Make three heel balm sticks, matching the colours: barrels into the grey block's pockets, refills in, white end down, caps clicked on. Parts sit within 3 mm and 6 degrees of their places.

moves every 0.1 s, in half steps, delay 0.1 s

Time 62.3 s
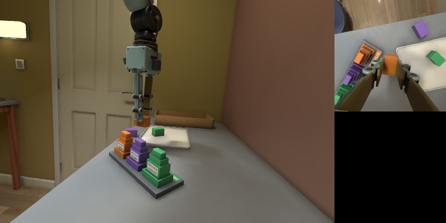C508 R479524397501600501547498588034e427353331

R472474429498534502500
R470486431496534504500
R471500437496532504500
R483516458496524502500
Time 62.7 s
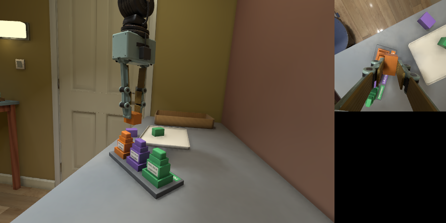C508 R473520382501600502569498573034e423345321

R492526480496512502500
R500522496496504502500
hold
hold
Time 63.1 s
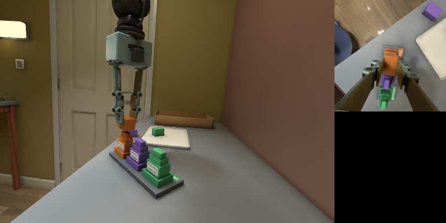C508 R471524378499600499575501566034e424347323

hold
R500510500
R500522500
R500532502
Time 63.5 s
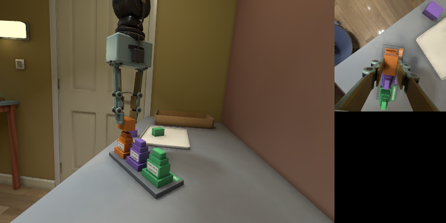C508 R471525378500600500575500567034e425348324

R500532500
R500530500
R500524500502500498500
R500522500
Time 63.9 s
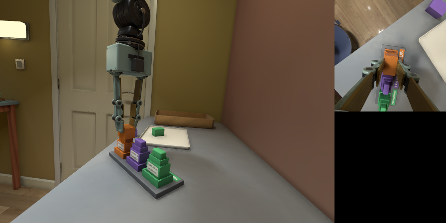C508 R471532378499600500575501567034e428351327

R498520500
R500516500
R500516500
hold
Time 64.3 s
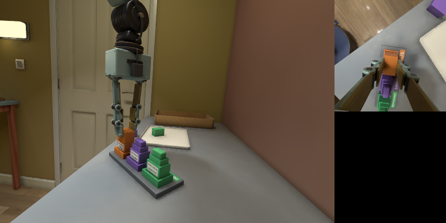C508 R471534378500600500575500567034e428352328

hold
R500500500
R500488500
R500488500
R500492500
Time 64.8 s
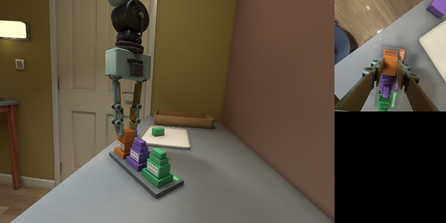C508 R471533378500600500575499567034e427351327

hold
hold
R502488500
R502482500
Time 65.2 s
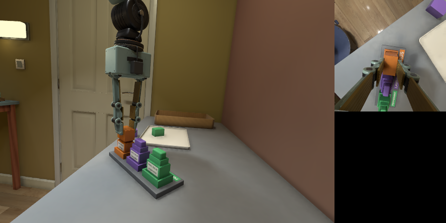C508 R471532378500600500575500567034e427350326

R500496500
R500518500
R500524500
R500514500500500500510
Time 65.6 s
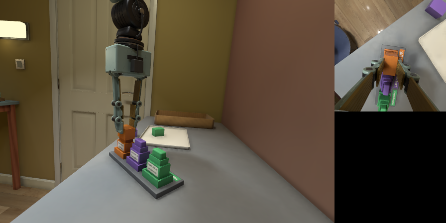C508 R471533378500600500575500567034e428351327

R500506500500500500508
hold
hold
hold
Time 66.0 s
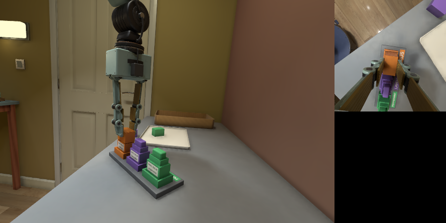C508 R471534378500600500575500567034e428352328

hold
hold
hold
R500496500
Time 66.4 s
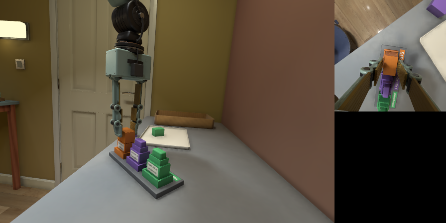C508 R471534378500600500575500567042e428352328

R500478500
R500462500
R500468500
hold
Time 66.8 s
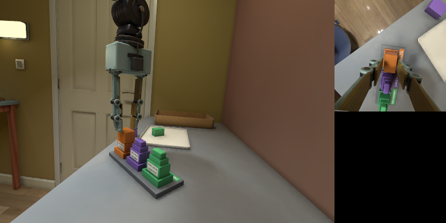C508 R471528378500600500575499567042e426348325

hold
R498502500500500500471
hold
R500500500
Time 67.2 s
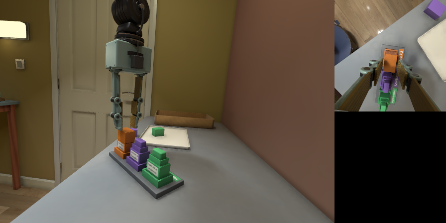C508 R471528378500600500575500567032e426348325

hold
hold
hold
R500502500
R500512500
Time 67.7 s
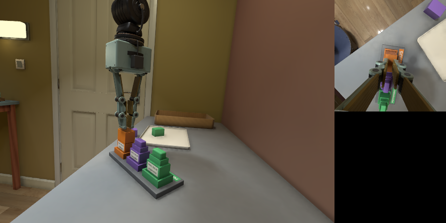C508 R471528378500600500575500567013e426349325

R500524500
R500530500
R500534500
R500538500
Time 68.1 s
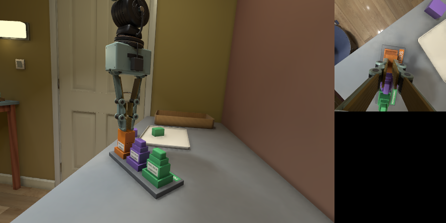C508 R471530378500600500575499567013e427350326

R500536500
R500514500
R500494500500500500533
R500490500
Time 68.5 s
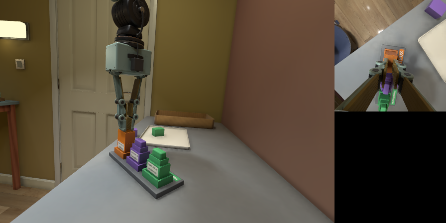C508 R471530378500600500575500567014e426349325

R500490500
hold
hold
hold
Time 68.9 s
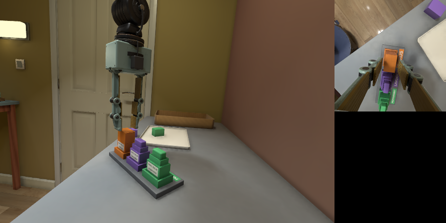C508 R471529378500600500575500567046e426349325

R500502500
R500514500
R500526500500500500478
R500524500
R500510500
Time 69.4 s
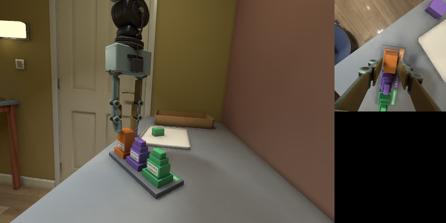C508 R471532378500600500575500567046e428351327

R500502500
hold
hold
hold
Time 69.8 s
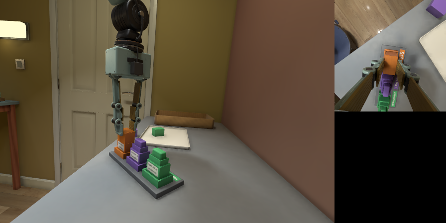C508 R471533378500600500575500567034e428351327

hold
R500494500
R500488500
R500488500
hold
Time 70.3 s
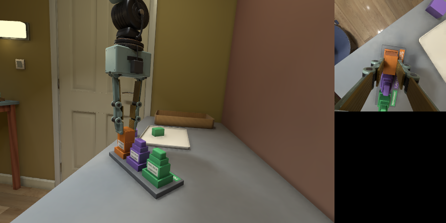C508 R471531378500600500575499567034e427350326

hold
R500506500
R500512500500500500517
R500510500
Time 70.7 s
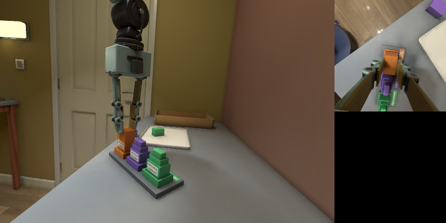C508 R471533378500600500575500567035e427351327

R500504500
R500500500
R500498502
R500480502500496500500
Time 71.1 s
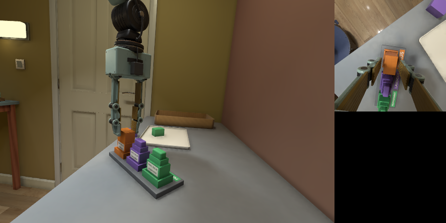C508 R471533378500600500575500567052e428351327

R500462506500490500500
R495456526500478500500
R493464550500470500500
R490482568498466500500
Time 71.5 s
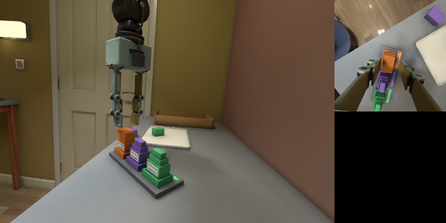C508 R471525384500600501564499577052e423348326

R490494572498464502500
R488506574500462502500
R490510574502464500500
R488512574504464500500
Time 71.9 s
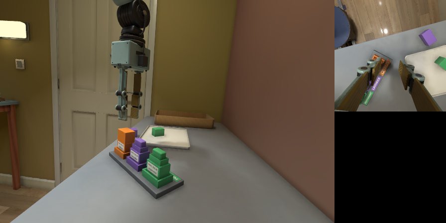C508 R468525399500600499541501591052e422353335

R490512574504464500500
R490510572502466500500
R490512574502466500500
R490516574504464500500
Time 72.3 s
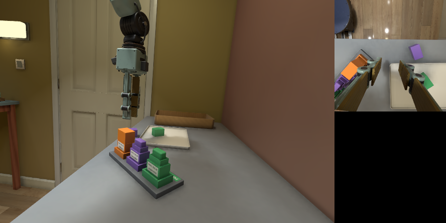C508 R466527415500600498516502599052e422360344

R490518572504464500500
R490522570504464500500
R490528568504464500500
R491540558504466500500
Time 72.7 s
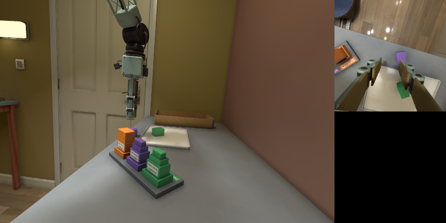C508 R464532430499600499489501599052e421369354

R493548546504468498500
R495548528504476498500
R498536512504488500500
R500518502502496500500
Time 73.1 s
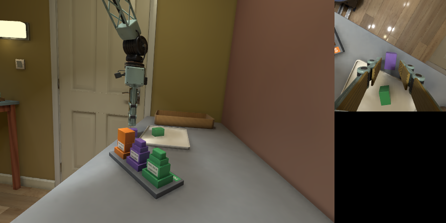C508 R463541437500600499471501596052e422376361

R502506498
hold
hold
R498512500
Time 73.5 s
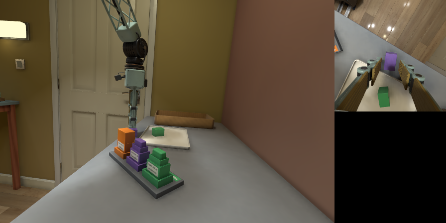C508 R464542437500600500471500596052e423376361

R498524500
R500532500
R500530498
R500522500
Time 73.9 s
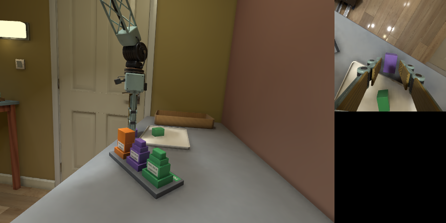C508 R463547436500600499471500596052e424379363

R500514500502500500472
R500508500
hold
hold
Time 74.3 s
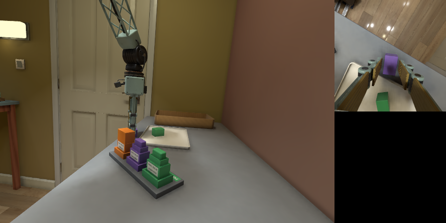C508 R463550437500600500471500596036e424380364

hold
R500502500
hold
hold
R500480498500502500500
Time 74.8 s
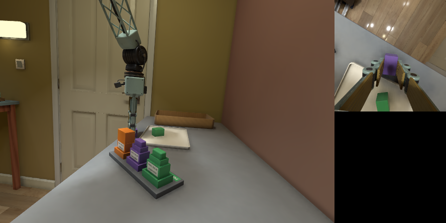C508 R463550437500600500471500596034e424380364

R500456494500508500500
R506430478500520500500
R513422460498530500500
R519428438498536502500
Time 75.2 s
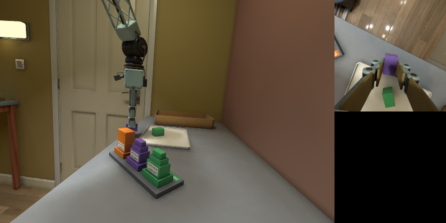C508 R465537432500600501484499599034e422371357

R524440423498536502500
R528456415498536502500
R530464409496538502500
R530472405496538500500
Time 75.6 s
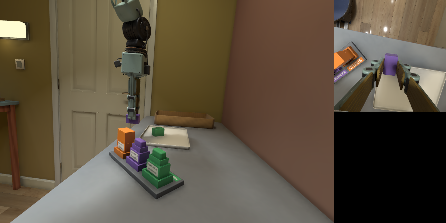C508 R470527414500600502512498599034e423359343

R530476403496536500500
R530478403496536500500
R532480405496538502500
R530482405496538502500
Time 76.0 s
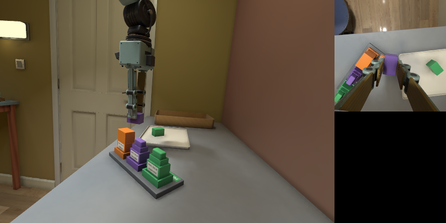C508 R476522394500600502538498592034e425351329

R530482403496536500500
R530482403496536500500
R530484403496536500500
R530498409496536500500
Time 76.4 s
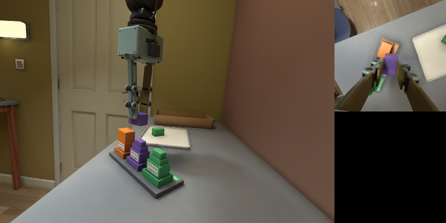C508 R482518376500600502559498581034e427346319

R526512421496532500500
R517526450496522500500
R506530478496512500500
R502522494
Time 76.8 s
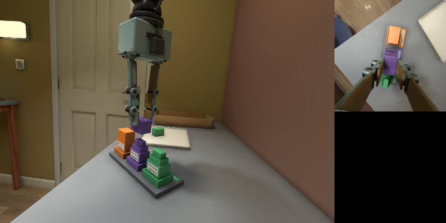C508 R486522362499600501575499567034e432345312

hold
hold
hold
R500516500
